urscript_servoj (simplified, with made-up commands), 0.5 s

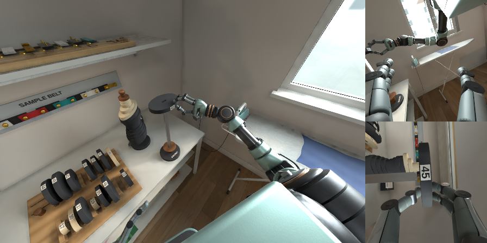R joints 6 42 112 104 -35 -52, 588 -228 438, 71 70 3, -2 -2 100, 16, tips 0 -16 145, 12 17 146, -12 17 146. L joints -50 6 138 -82 77 154, 196 17 309, 15 -99 5, -90 -16 -40, 126, tips 0 75 145, 12 -74 147, -12 -74 147. Torso joints 797. Base. Head -26 43. Camera 126 -37 784, 66 -32 -68, -44 -90 0
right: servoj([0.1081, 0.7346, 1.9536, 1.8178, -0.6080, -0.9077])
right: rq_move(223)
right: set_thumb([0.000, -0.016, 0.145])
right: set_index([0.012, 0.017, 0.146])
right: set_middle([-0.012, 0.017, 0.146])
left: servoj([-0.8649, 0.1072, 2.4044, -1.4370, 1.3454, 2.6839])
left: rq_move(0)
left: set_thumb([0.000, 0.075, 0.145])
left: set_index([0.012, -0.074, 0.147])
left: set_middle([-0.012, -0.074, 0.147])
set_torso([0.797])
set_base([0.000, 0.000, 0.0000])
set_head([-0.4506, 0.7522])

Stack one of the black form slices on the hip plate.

right: servoj([0.0833, 0.7014, 1.9225, 1.8529, -0.6176, -0.9948])
right: rq_move(254)
right: set_thumb([0.000, 0.010, 0.132])
right: set_index([0.012, -0.007, 0.135])
right: set_middle([-0.012, -0.005, 0.137])
